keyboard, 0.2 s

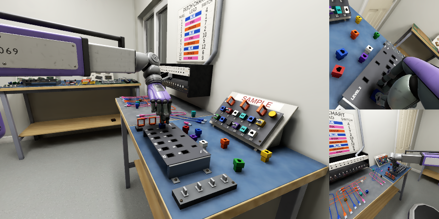R -1 206 552, 0 100 0, 42 0 -91, 11, tips 15 36 121, 23 66 123, 7 58 123, -9 31 76, -18 32 68. Base. Camera 285, 0 29 96, 100 -2 0

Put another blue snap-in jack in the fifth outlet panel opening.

> d19 r3 w2 q13 z25 thumb 1 -4 0 index 0 2 0 middle 0 3 -1 ring 1 0 1
